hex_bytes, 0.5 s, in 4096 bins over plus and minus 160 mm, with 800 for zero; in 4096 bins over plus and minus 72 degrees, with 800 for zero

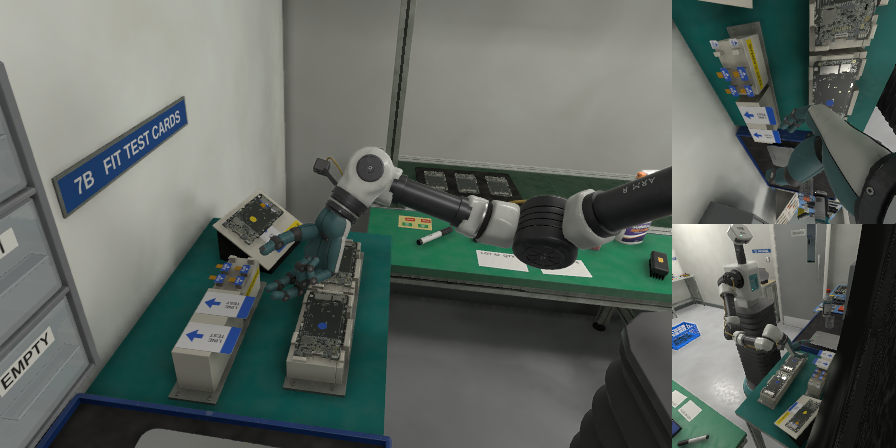R -83 430 573, -79 14 -60, 11 99 9, 70, tips 15 4 125, 24 87 125, 6 91 125, -10 40 66, -21 39 60. Base. Camera 594, 2 51 86, 100 -4 0

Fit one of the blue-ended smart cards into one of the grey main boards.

8258EC848800800800B397FF8CF8038007217FF7FF71B801800800800800800800800800800
